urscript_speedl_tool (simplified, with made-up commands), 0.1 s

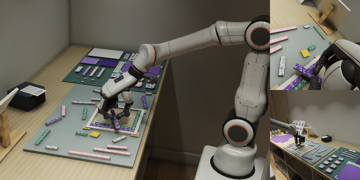R -40 730 1251, 0 100 -1, -98 -1 -22, 1, tips 25 49 155, 26 79 157, 9 64 89, -14 61 79, -31 59 73. Base. Camera 782, 2 43 90, 100 -6 0

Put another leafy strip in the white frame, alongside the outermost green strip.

speedl(in_tool([-0.119, -0.158, 0.028, -0.04, -0.06, 1.00]), a=5)
rq_move(255)
set_thumb([0.000, 0.000, 0.000])
set_index([0.000, 0.000, 0.000])
set_middle([0.000, 0.000, 0.000])
set_ring([0.000, 0.000, 0.000])
set_little([0.000, 0.000, 0.000])
set_base([0.000, 0.000, 0.00])
